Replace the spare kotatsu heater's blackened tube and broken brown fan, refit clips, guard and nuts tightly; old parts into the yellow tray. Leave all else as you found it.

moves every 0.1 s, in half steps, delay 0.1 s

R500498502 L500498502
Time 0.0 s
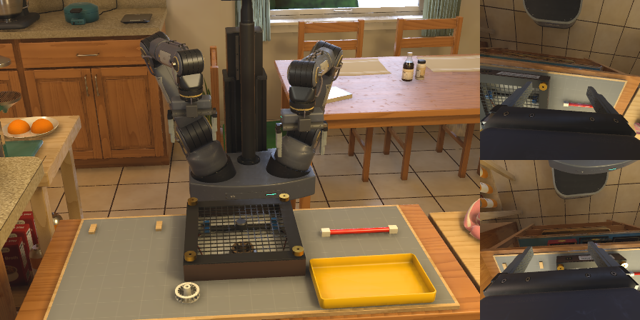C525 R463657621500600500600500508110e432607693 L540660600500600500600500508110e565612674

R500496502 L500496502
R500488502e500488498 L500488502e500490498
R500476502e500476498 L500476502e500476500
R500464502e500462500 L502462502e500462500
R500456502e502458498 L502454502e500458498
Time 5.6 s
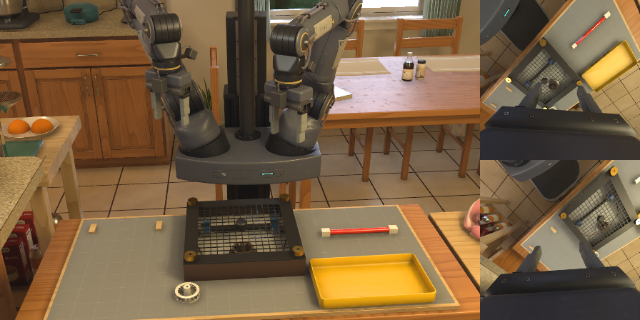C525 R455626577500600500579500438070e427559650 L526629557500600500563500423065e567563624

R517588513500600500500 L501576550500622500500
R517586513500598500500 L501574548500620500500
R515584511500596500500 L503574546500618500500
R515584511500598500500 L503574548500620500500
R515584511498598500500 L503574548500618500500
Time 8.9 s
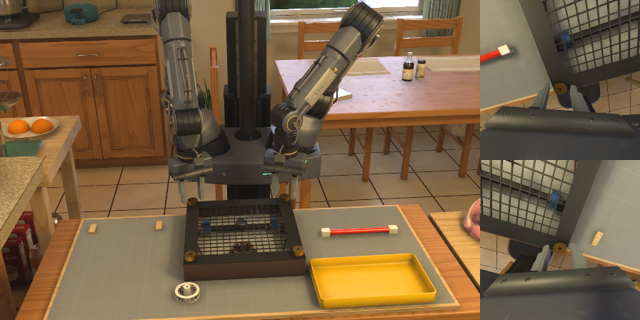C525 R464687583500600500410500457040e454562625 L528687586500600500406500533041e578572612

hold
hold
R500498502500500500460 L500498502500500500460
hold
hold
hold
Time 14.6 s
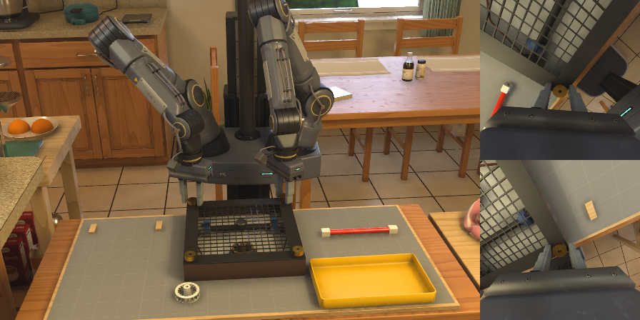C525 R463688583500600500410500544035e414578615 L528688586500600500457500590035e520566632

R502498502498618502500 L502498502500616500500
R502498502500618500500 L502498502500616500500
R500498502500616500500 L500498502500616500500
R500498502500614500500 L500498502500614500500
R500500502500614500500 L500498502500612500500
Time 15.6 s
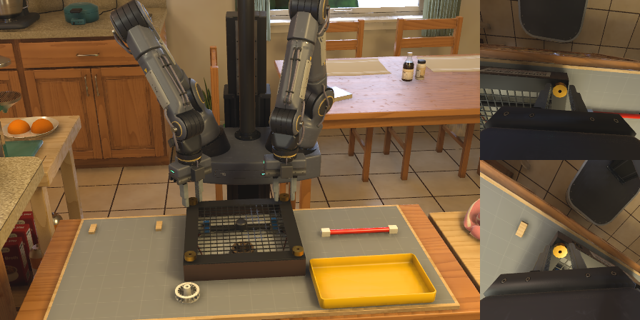C525 R464688583500600500583500556035e428569619 L528688586500600499600500494035e546562623

R500498502500614502500 L502500502502614500500
R502498500498616500500 L500498500500614500500
R500498502498616500500 L500498502498614500500
R500498502500614500500 L500500502500614500500
R500498502500616500500 L500500502500616500500
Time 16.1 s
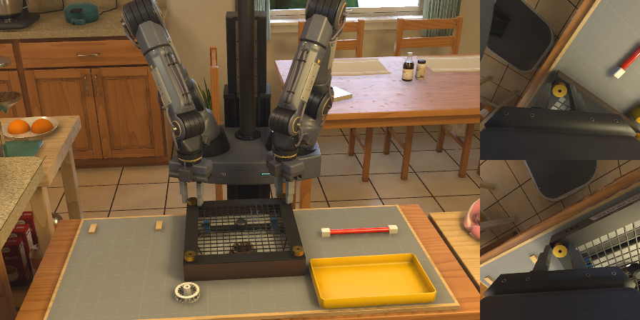C525 R464688583500600500590500457035e436566620 L528688586500600500546500411035e556564619

R500500502500616500500e526494504 L500498500500616500500
R500500502500616500500 L500498502500614500500
R500500502498618500500 L500498502500616500500
R502498502498614500500 L500500502500614500500e523510488
R500498504500614500500 L500500502500614500500
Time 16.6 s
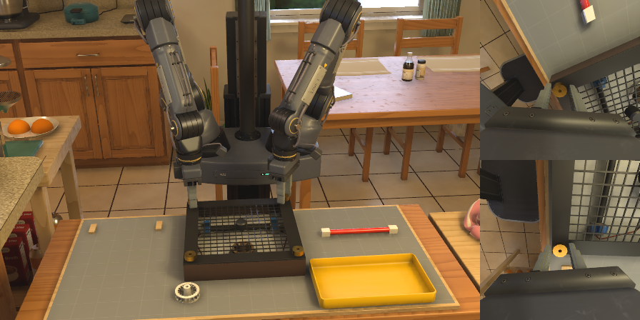C525 R464688583500600500507500400035e444564622 L528688586500600500446500416035e566567615

R500498502500608500500 L500498502500614500500
R500498500500570500500 L500498502498616500500
R500500500500526500500 L500500502500614500500
R498500502 L500500502500614500500
R500500502500500500465 L500500500500606500465
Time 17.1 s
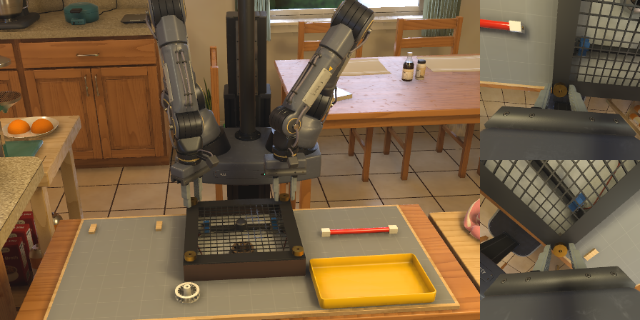C525 R464688583500600500439500421035e451563623 L528688586500600500400500504035e572570612

L500498502500570500500
R500498502
hold
hold
hold
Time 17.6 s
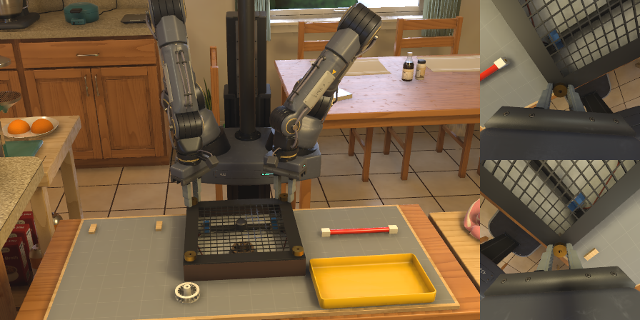C525 R464688583500600500439500421025e451563623 L528688586500600500415500552026e576573610

hold
hold
R500498504500452500500 L500500502500454500500
R500498504500406500500 L500500502500408500500
R500498504500384500500e457506491 L500500502500384500500
R500498504500382500500 L500500502500382500500
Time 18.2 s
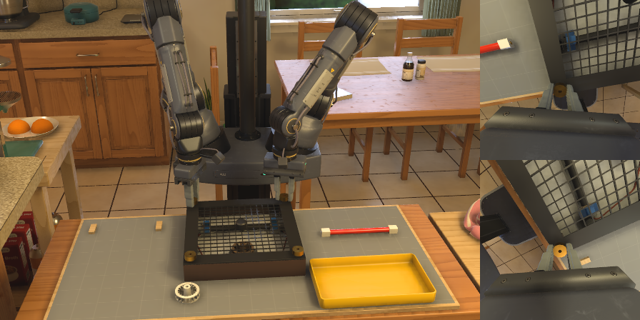C525 R464688583500600500477500403025e448563622 L528688586500600500401500513025e574571611

R500498504500384500500 L500500502498384500500
R500498504500384500500 L500500502498386500500
R500498504500380500500 L500500502500384500500
R500498504500382500500 L500500502500384500500
R500498504500382500500 L500500502500382500500
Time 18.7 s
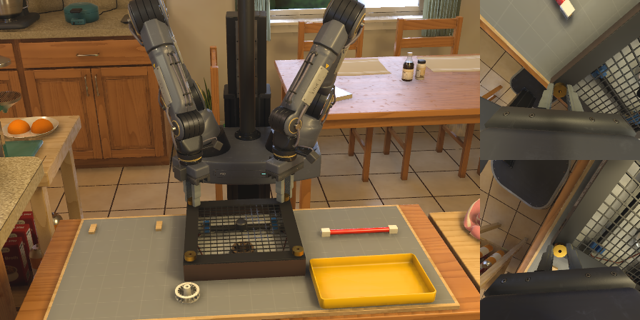C525 R464688583500600500573500431025e439565620 L528688586500600500440500420025e567567614

R500498504500384500500 L500500502500386500500
R500498504502384500500 L500500502500386500500
R500498504502382500500 L500500502500384500500e459490517
R500498504500384500500 L500500502500386500500
R500498504500384500500 L500500502500386500500
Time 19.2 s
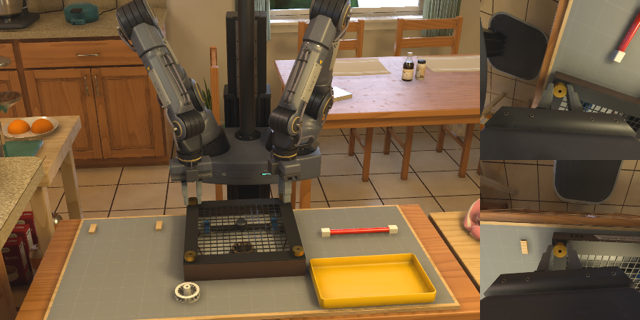C525 R464688583500600500596500528025e431568619 L528688586500600500539500408025e558564618

R500498504502382500500e467516490 L500500502500384500500
R500498504500382502500 L500500502500384500500
R500498504500382502500 L500500502500384500500
R500498502502384500500 L500500502500386500500
R498498502502382500500 L500500502500384500500
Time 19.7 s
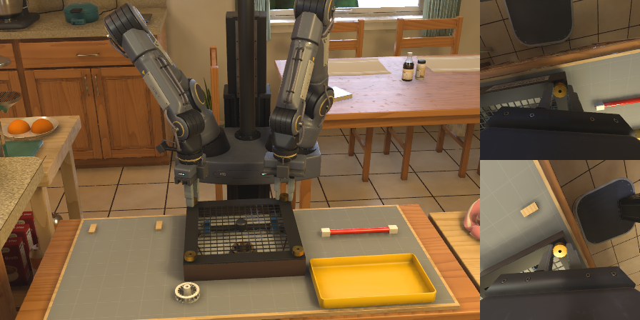C525 R464688583500600500524500597025e424571618 L528688586500600500599500488025e548562622

R498498502500384500500 L500500502500384500500
R498498502500386502500 L500500502500386500500
R500498502500386502500e469522492 L500500502500386500500
R500498502500382500500 L500500502500382500500
R500498502500386500500 L500500502500386500500
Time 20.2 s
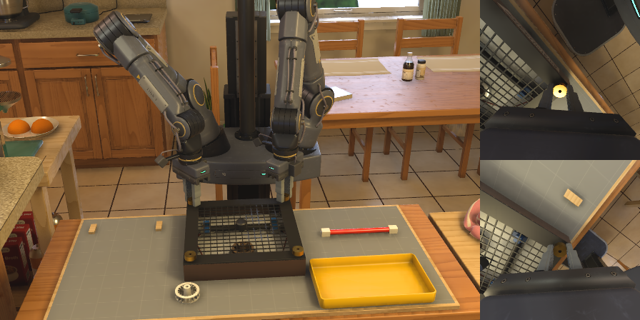C525 R464688583500600500428500569025e417576616 L528688586500600500560500580025e537562626

R500498502500384500500 L500500502500386500500
R500498502500382502500 L500500502500384500500
R500498502500382502500 L500500502500384500500
R500498502500384502500 L500500502500386500500
R500498502500384502500 L500500502500384500500
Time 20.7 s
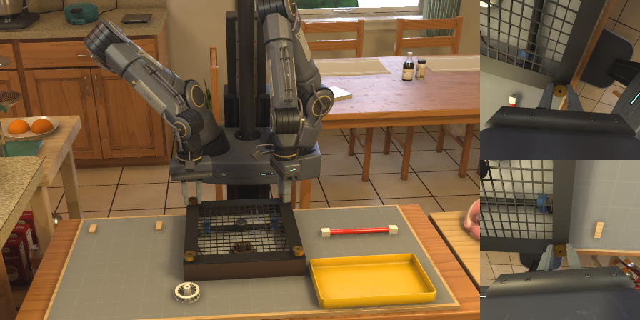C525 R464688583500600500404500471025e410581615 L528688586500600500460500592025e524565631

R500498502500394502500e475528492 L500500502500386500500
R500498502500430502500 L500500502500384500500
L500500502500384500500
R500498502500496500500 L500500502500386500500
R500498502500500500510 L500500502500394500510e433546514
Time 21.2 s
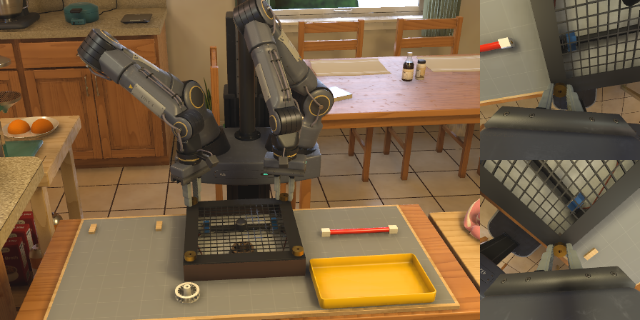C525 R464688583500600500438500421025e406586614 L528688586500600499401500512025e508571636

L500500502500430500500
hold
hold
L502500504500500500500
hold
